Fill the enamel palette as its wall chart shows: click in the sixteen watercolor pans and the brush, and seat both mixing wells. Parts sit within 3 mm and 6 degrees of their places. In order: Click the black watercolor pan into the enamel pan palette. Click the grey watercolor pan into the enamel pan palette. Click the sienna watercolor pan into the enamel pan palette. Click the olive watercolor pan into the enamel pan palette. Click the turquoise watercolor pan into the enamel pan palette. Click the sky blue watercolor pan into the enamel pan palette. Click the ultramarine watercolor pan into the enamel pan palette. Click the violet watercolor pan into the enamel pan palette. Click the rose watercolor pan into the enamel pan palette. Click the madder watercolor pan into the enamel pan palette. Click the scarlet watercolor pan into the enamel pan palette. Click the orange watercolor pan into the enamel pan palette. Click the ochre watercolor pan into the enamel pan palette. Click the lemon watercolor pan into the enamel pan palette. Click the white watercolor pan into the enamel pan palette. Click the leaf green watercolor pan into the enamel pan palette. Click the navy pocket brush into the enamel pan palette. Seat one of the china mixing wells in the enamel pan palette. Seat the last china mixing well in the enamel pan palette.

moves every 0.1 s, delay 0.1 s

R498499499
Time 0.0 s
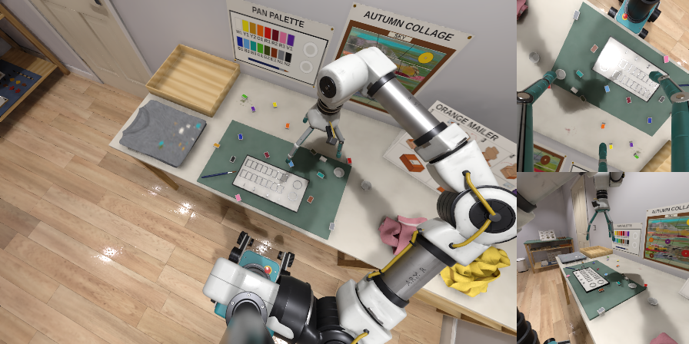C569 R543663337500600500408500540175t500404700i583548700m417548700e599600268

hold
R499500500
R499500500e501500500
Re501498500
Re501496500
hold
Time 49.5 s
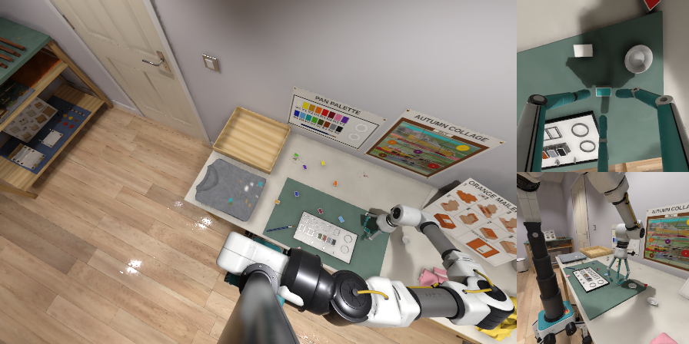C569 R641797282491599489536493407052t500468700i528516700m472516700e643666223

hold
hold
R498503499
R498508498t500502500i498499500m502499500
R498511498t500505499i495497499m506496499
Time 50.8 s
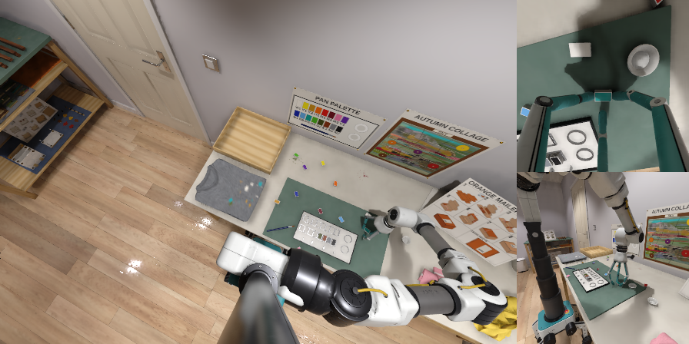C569 R641802282492599489537493407033t500477700i521513700m482510699e643668224

Rm505497498
R498495500t500507498i492493498
R498489500500501500500i494492498
R492481500500504500500
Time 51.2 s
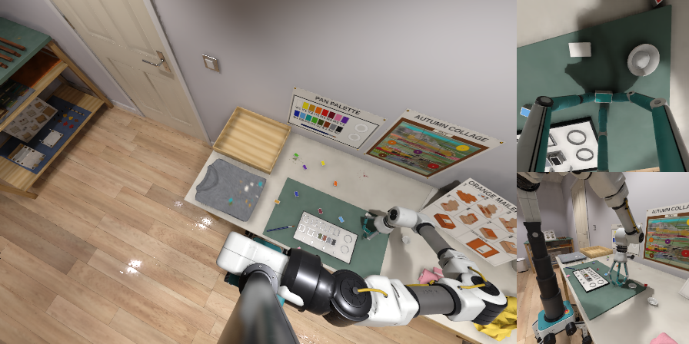C569 R641802282492599489537493407026t500479699i518513699m487508698e643668224

R482474499500509500500i495491498
R466473499500516500500
R449477499499525500500
R435484499499531500500
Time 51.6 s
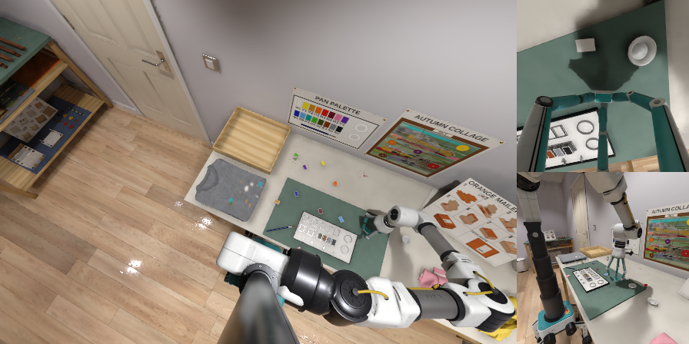C569 R636795282491599490529493404026t500479699i518513700m487507698e643665220

R426490499499536500500
R423494499500538500500e500502503
R422496499500539500500e500505508
R422498500500539500500e500508514
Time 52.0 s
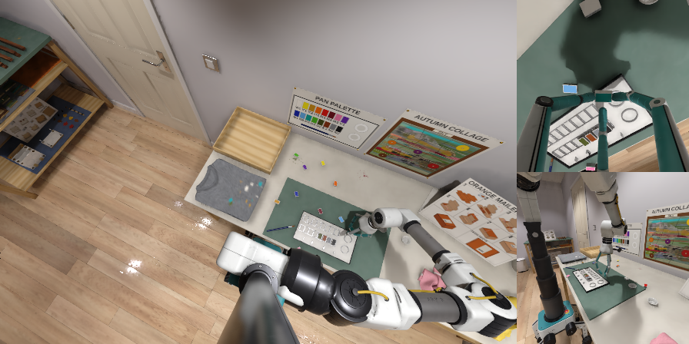C569 R614791282488599494491493401026t500479699i518513700m487507698e643664219

R422500499500539501500e499512518
R423502499500539501500
R424503499500539501500
R431506500500535501500
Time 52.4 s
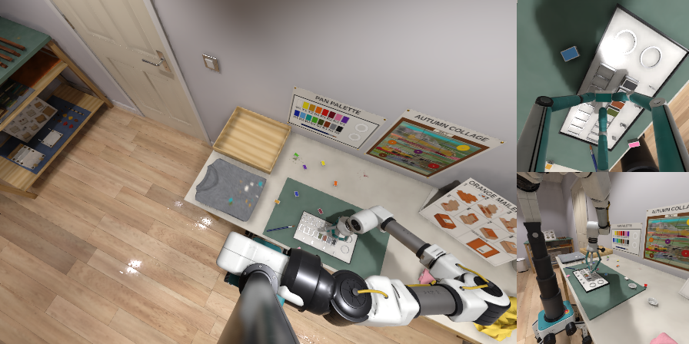C569 R588791282487599500449493414026t500479699i518513700m487507698e643668226

R442511500500529501500
R459514500500521500500
R475515499500513500500i495490498
R488511499
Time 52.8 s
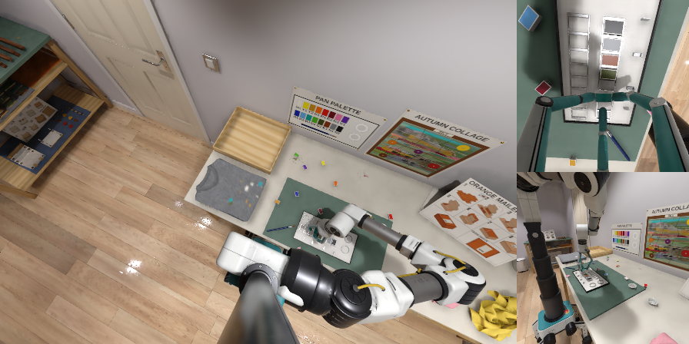C569 R568795282487599505421493439026t500479699i519513700m487507698e640679236

hold
R498502499
Rt500505499i493492497
hold
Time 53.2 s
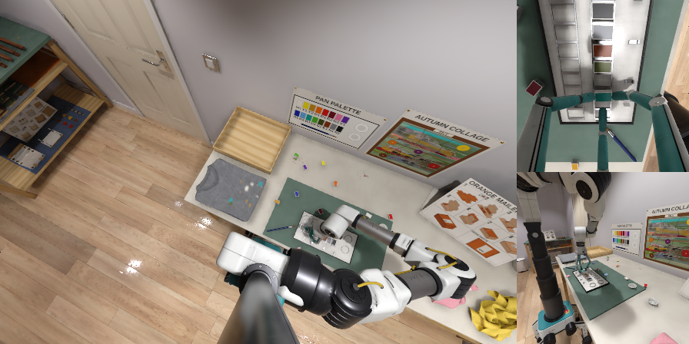C569 R566797282487599505419493442027t500479699i520512700m487507698e639680237

hold
R499501500500502499500
R499503501499504499500
R499504501e499500504
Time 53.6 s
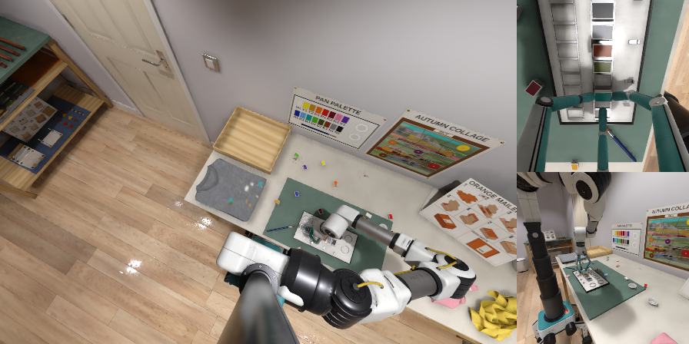C569 R566798282487599505419493442027t500478699i519512700m487507698e639680237

R499504501t500504499i495494498
R499503501t500501500i498498500
R499502500t500499500i501500500m499500500
Rt500499500i501500500m499501500
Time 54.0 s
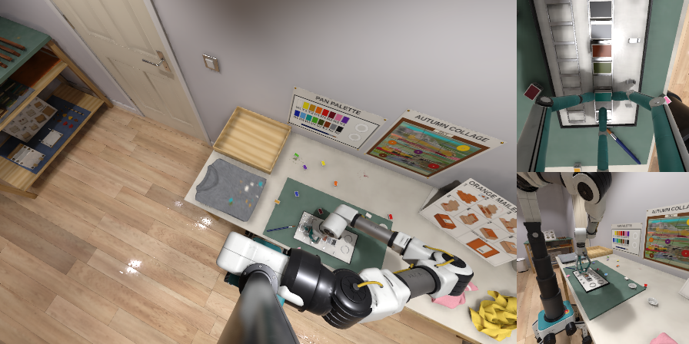C569 R566799283488599505417493445027t500478700i519512700m487507698e639681239

R499499499t500498500i502501500m498501500
R499493499t500498500i502501500m497502500
R499488499t500498500
R501488498i501500500m496502501
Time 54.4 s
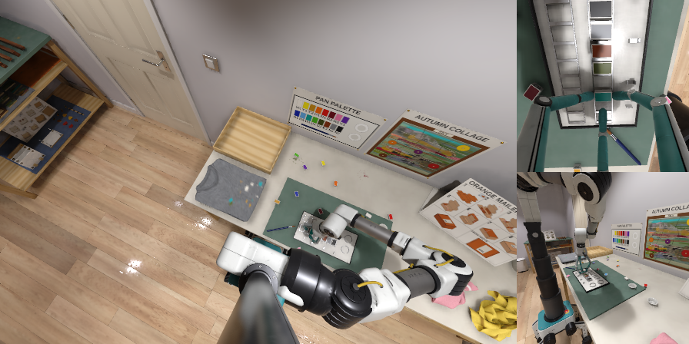C569 R566799283488599505417493445032t500476700i521513700m485509698e639681239

R504493496t500504500i497497500m499501502
Rt500510500i492494500m505497502
R502501497t500513500i489493500m509495501
R500504498t500512500i489494499m509495500
